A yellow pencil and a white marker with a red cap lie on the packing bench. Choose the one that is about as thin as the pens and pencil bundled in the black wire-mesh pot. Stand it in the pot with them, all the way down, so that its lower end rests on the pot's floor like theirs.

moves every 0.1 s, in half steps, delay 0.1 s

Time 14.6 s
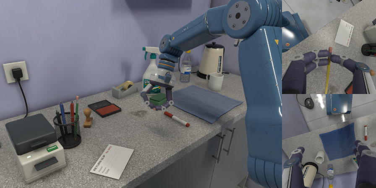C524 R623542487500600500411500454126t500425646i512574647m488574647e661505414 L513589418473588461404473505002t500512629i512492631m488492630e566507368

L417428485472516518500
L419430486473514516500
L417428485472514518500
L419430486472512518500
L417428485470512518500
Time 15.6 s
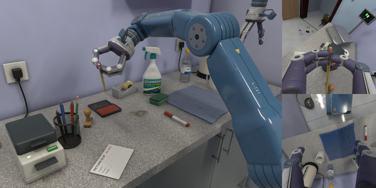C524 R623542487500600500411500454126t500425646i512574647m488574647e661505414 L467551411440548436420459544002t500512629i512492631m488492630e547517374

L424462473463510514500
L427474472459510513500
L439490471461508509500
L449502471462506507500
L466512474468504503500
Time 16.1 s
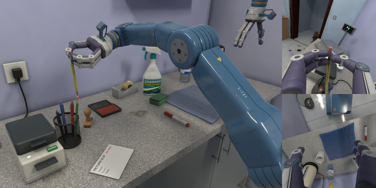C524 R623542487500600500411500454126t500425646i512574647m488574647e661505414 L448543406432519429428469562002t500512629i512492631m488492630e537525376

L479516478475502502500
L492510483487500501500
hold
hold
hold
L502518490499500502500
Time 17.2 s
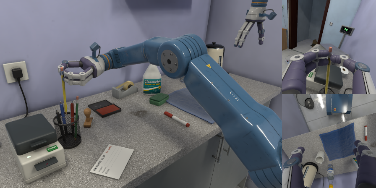C524 R623542487500600500411500454126t500425646i512574647m488574647e661505414 L442558403431506428429476566002t500512629i512492631m488492630e531532378

L503594493
L503580493
L503560493i500503498m500503498
L504540491
L506520492
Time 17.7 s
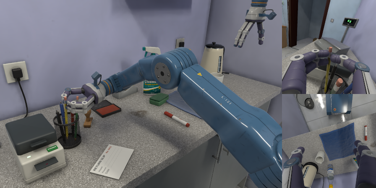C524 R623542487500600500411500454126t500425646i512574647m488574647e661505414 L442581403431506428429476566002t500511629i512492630m488492631e527541382

hold
hold
hold
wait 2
L501496494
hold
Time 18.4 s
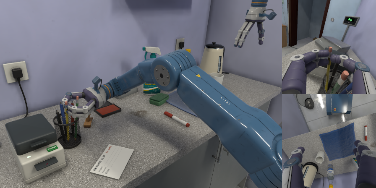C524 R623542487500600500411500454126t500425646i512574647m488574647e661505414 L442584403431506428429476566002t500511629i512492630m488492631e527542382

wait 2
L503498493
L503502493
L502504495
L502506495
L502506495
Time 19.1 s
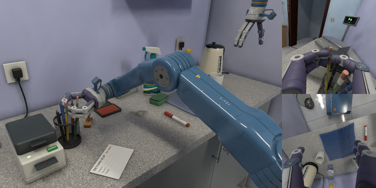C524 R623542487500600500411500454126t500425646i512574647m488574647e661505414 L442584403431506428429476566002t500511629i512492630m488492631e527543383

L502504495
L502504495
L502504495
L503496493
L503496493
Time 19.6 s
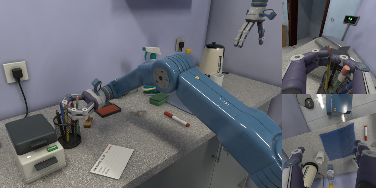C524 R623542487500600500411500454126t500425646i512574647m488574647e661505414 L442586403431506428429476566002t500511629i512492630m488492631e527544383

Lt500496498i500503499m500503499
hold
hold
hold
hold
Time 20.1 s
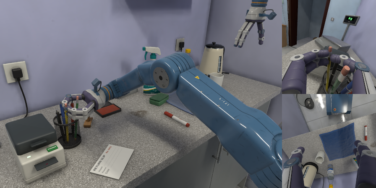C524 R623542487500600500411500454126t500425646i512574647m488574647e661505414 L442586403431506428429476566002t500511629i512492631m488493631e527544383

L503498493t500498499i500501499m500501499
Lt500501500i500499500m500499500
L505496493t500503500i500497500m500497500
L510488493t500505500i500495500m500495500
L516478494t500513501i500487500m500486500
L525466493t500513501i500485500m500485500
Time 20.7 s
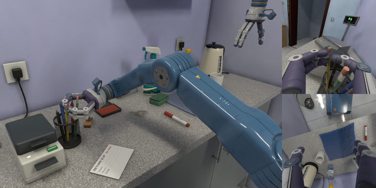C524 R623542487500600500411500454126t500425646i512574647m488574647e661505414 L442584403431506428429476566009t500515630i512489631m488489631e527543383

L534452493
L541438492
L544432493
L542436494
L537444495t500499499
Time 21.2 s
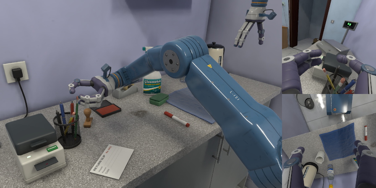C524 R623542487500600500411500454126t500425646i512574647m488574647e661505414 L451571403431506428429476566034t500527630i512475631m488475631e533532380

L528458495t500499499
L520470494
L511484494
hold
hold
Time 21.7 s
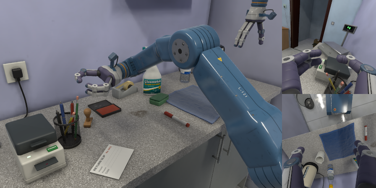C524 R623542487500600500411500454126t500425646i512574647m488574647e661505414 L457563403431506428429476566034t500526629i512475631m488475631e538525377

L501498494
hold
hold
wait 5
L503498493
hold
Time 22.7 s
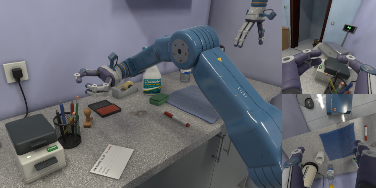C524 R623542487500600500411500454126t500425646i512574647m488574647e661505414 L457563403431506428429476566034t500526629i512475631m488475631e537525377

L502498495
hold
hold
hold
hold
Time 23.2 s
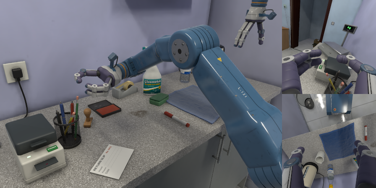C524 R623542487500600500411500454126t500425646i512574647m488574647e661505414 L457563403431506428429476566034t500526629i512475631m488475631e537525377

hold
hold
hold
hold
hold
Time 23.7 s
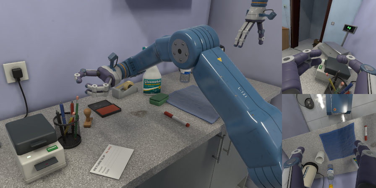C524 R623542487500600500411500454126t500425646i512574647m488574647e661505414 L457563403431506428429476566034t500526629i512475631m488475631e537525377

done
